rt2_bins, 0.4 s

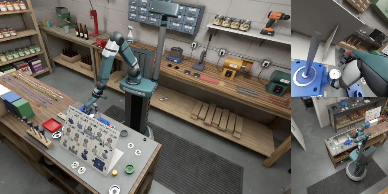R 465 -167 130, 10 13 -99, 79 -61 0, 32, tips 15 14 124, 16 79 126, 6 43 74. Base. Camera 1166 457 1008, -76 -22 -61, -35 93 9

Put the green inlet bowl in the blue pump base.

0 128 128 130 128 128 128 170 128 128 128 128 128 128 128 128 128 128 128 128
